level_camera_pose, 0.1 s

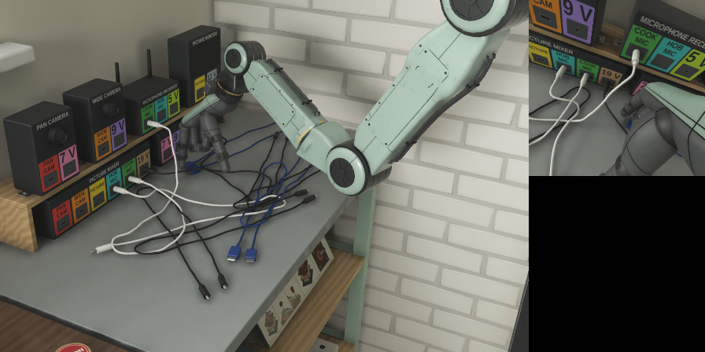R -124 651 1313, 6 95 -31, -76 24 60, 83, tips 19 -13 147, 19 125 148, 8 52 90, -14 48 79. Base. Camera 707, 1 46 89, 100 -2 0
R469663578506595469424524560083t500500500i500500500m500500500r500500500 B500500500

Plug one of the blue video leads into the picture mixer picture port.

R469665578506595469424524560083m500500501
